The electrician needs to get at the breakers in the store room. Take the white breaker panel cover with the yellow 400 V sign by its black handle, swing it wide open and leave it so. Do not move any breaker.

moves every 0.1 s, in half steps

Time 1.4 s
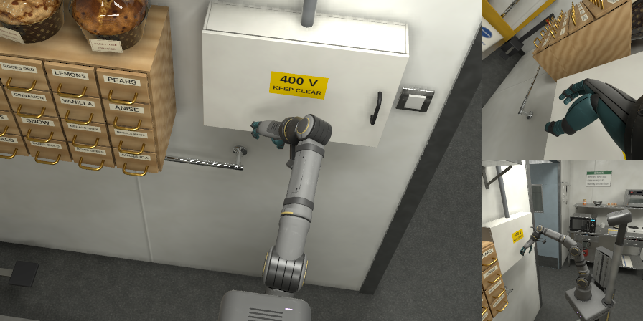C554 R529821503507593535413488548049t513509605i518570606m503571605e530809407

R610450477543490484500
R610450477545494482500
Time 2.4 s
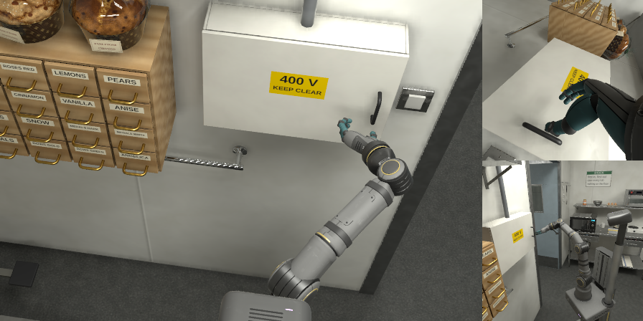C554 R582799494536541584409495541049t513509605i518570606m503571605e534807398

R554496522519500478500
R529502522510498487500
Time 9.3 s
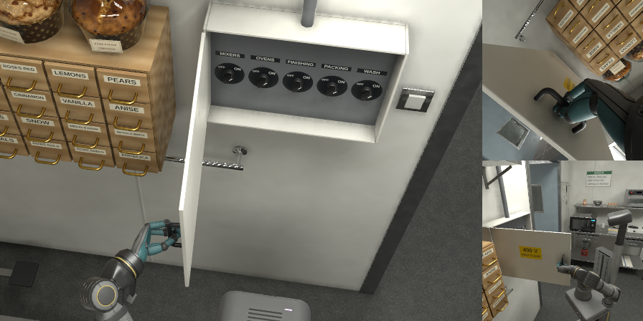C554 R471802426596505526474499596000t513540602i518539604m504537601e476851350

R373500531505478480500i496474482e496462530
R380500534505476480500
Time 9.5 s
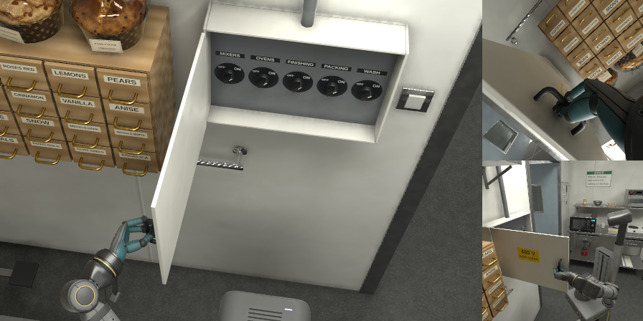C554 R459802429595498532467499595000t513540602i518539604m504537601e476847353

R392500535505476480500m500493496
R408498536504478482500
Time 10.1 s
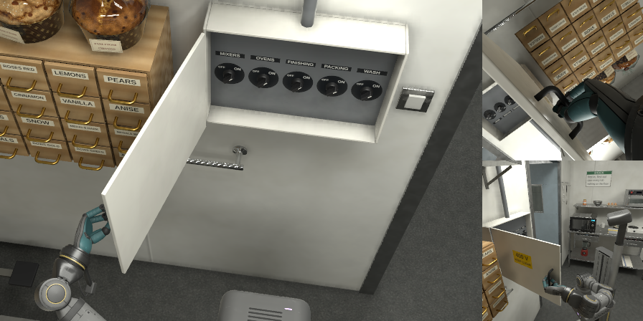C554 R440802437588484545454499589000t512541602i518538604m504537601e470847362

R487500504
R494498499498496500500
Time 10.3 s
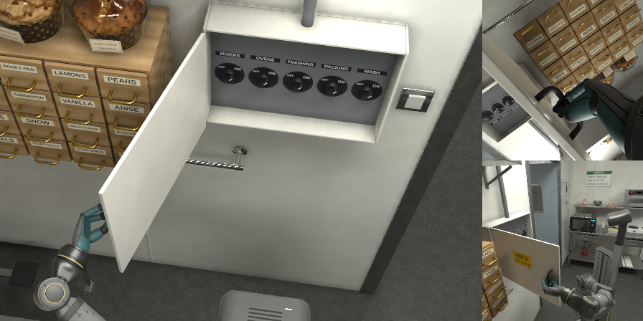C554 R439802437587484546453499588000t512541602i518538604m504537601e470847363

hold
hold
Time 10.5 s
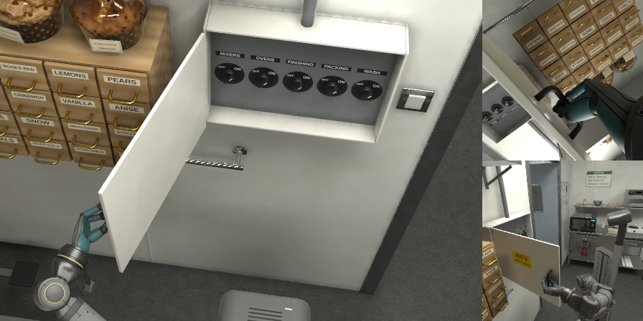C554 R439802437587484547453499588000t512541602i518538604m504537601e470847363

R498500500t506527482
R495500503t503514493i498487493m500497498
R493498507t500499500i500501500m500500501
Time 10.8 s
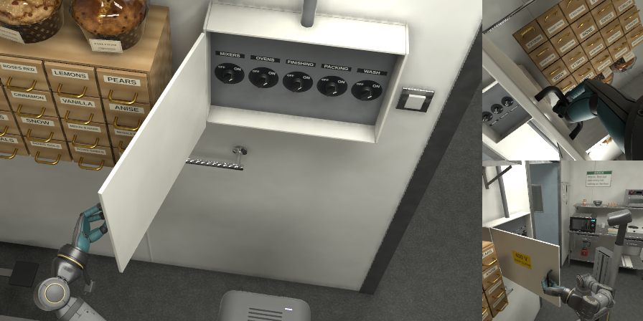C554 R438802438587484547453499588000t512541602i518539604m504537601e470847363

R491498505m500501500
R492500501t501498500i500500499m500502500
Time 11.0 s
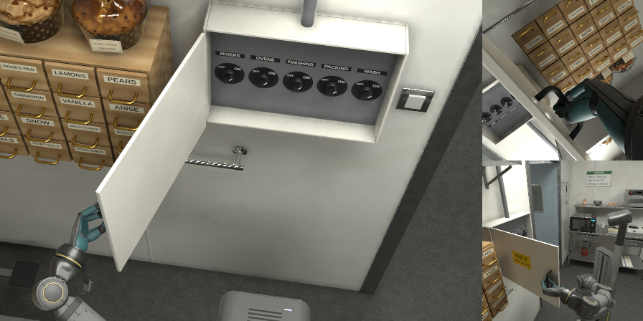C554 R437802438587484547452500588000t512539602i519543605m504537602e469846364

R488502496t500498500i500499499m500503500
R483502494t500497500i500501499m500505501
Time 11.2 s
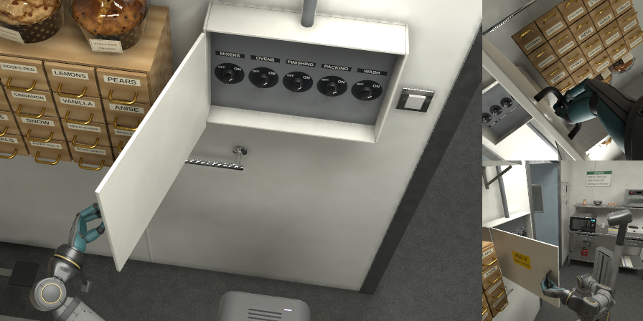C554 R436802437587484547452500588000t512539602i519543605m504538601e469846365

R473504488t500488502i500509500m500512503
R466506483t500481502i500517500m499518503
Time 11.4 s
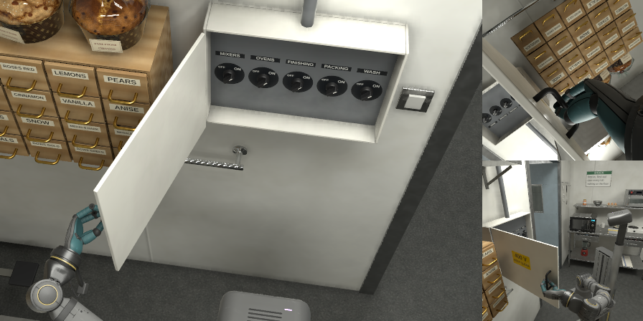C554 R434802437587485547452500588000t513537602i519546605m504542602e468846367

R459506478t500483502i500517499m500515502
R461506478t500488501i499513498m500513500
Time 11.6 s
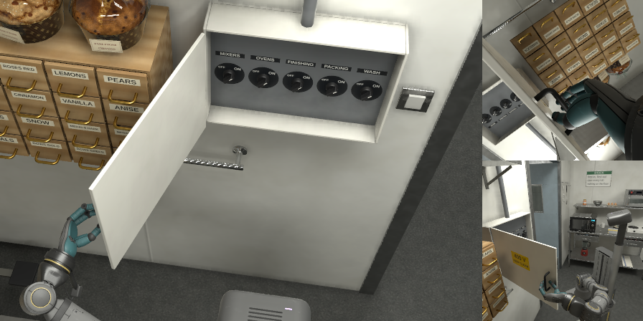C554 R431803435587485547453500588020t513526603i519558605m503558606e467846371

R474504482t500492501i497508499m501506499
Rt500496501i498500501m500503501
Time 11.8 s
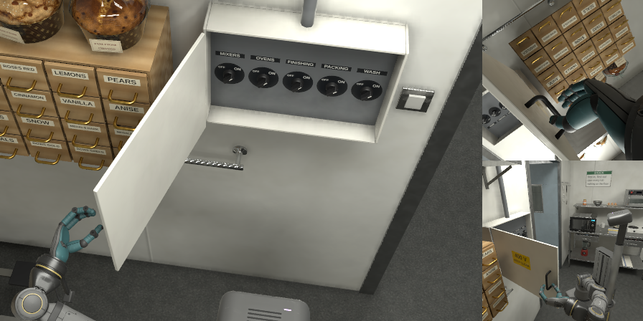C554 R427804433587484547452500588030t513520604i518564604m503561605e466845375

R502498502i500496501m500499500
Rt500500501m500497500
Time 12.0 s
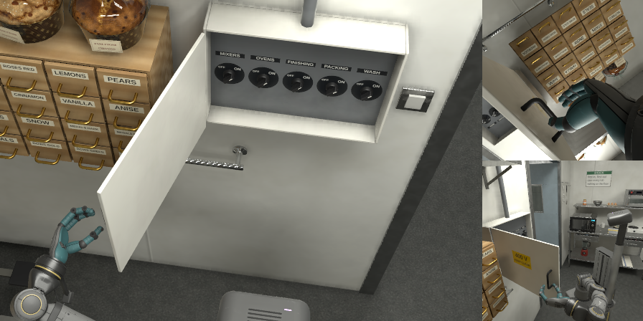C554 R427804433587485547452500588032t512518604i517563605m503562605e466845375

Rt500501500
R499500496t500497500i500502500m500503500
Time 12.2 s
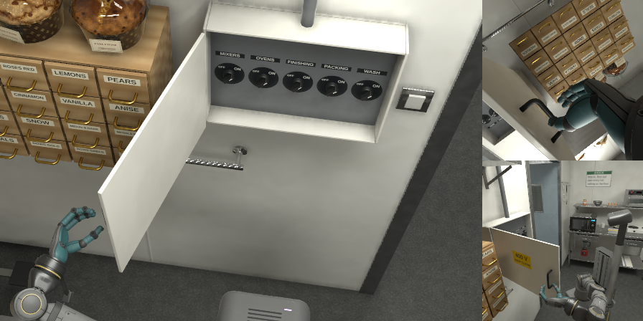C554 R427804433587485547452500588029t512518605i518561605m503560605e466845375

R489506464500494500500t500491499i500509500m500509500
R477512430500488500500t500485500i500514500m500515500
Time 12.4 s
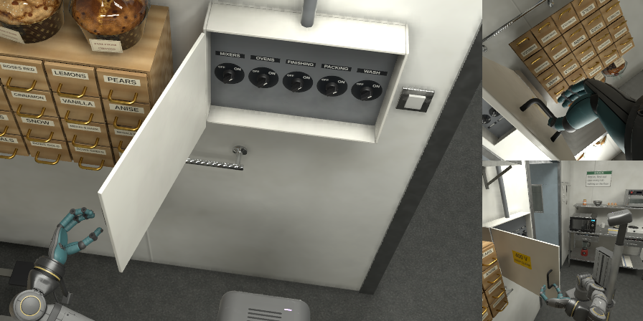C554 R426804431586484548451500587035t512516605i518563605m503563605e466845375

R472516409500484500500t500482500i500517500m500517500
R474518412500482500500t500481500i500518500m500518500
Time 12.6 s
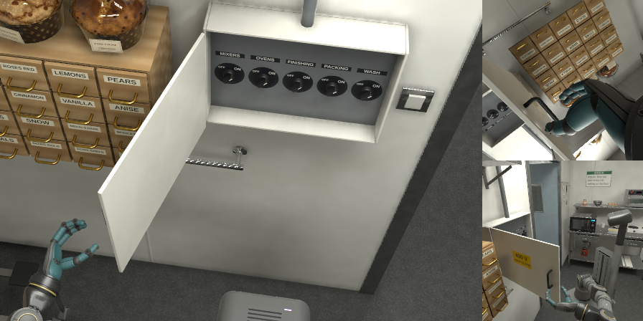C554 R423805422584484553447500585055t512506605i518574605m503574605e467846371

R482518429500482500500t500484498i500515499m500516500
R489516450500484500500
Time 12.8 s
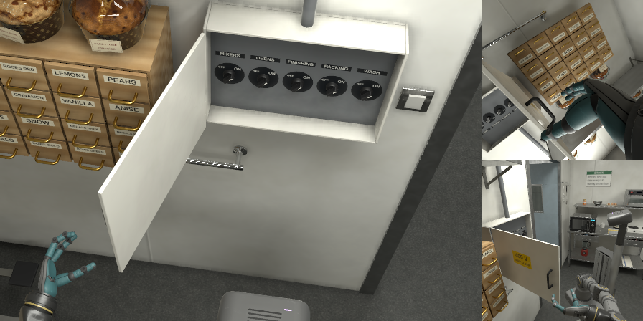C554 R421807415580484558442500581078t512494605i518585605m503584605e468847366

R496510473500490500500i500504499
hold
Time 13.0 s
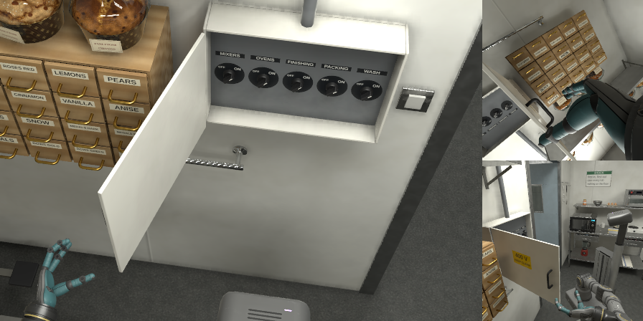C554 R420808411578484561438500579080t512491603i518589604m503589605e470848362

hold
hold
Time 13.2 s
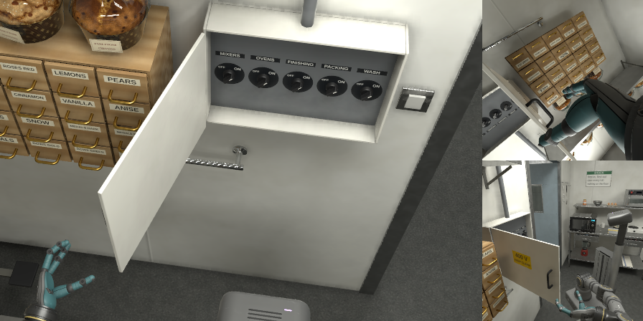C554 R420808411578484561438500579080t512490603i518589604m503589605e470848362

hold
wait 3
R503500505
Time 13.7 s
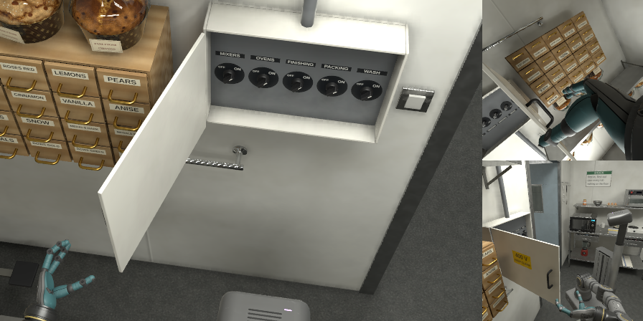C554 R420809411578484561438500579080t512490603i518589604m503589605e470848362

hold
hold
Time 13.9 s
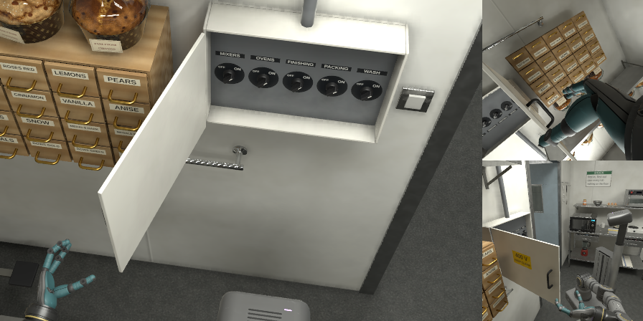C554 R421809411578484561438500579080t512490603i518589604m503589605e470848362

R502498502
hold
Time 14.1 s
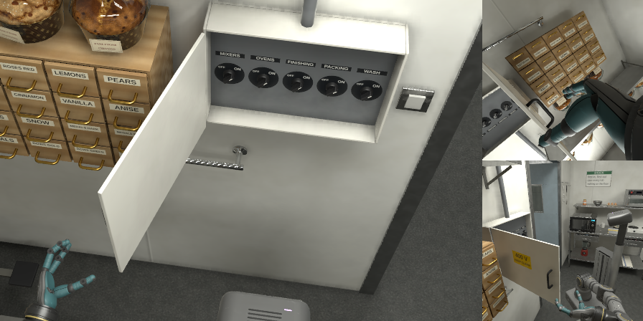C554 R421809411578484561438500579080t512490603i518589604m503589605e470848361

hold
hold
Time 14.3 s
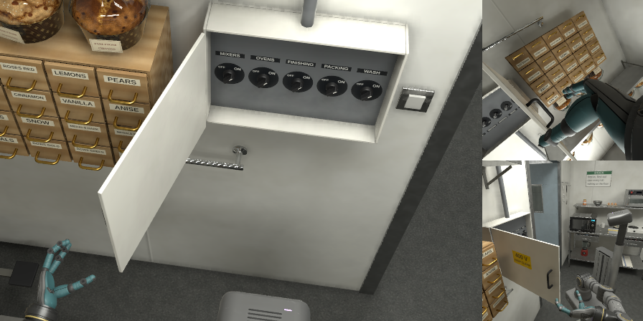C554 R421808411578484561438500579080t512490603i518589604m503589605e470848361

hold
hold
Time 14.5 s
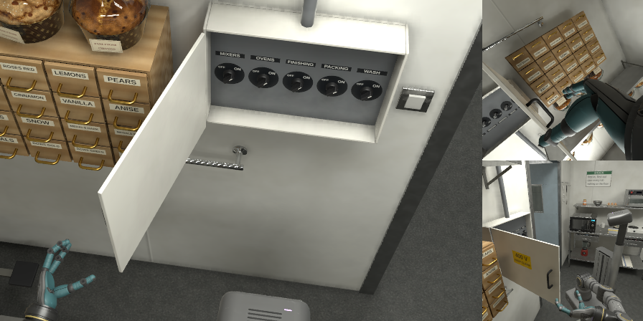C554 R421808411578484561438500579080t512490603i518589604m503589605e470848361

hold
hold
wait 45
done
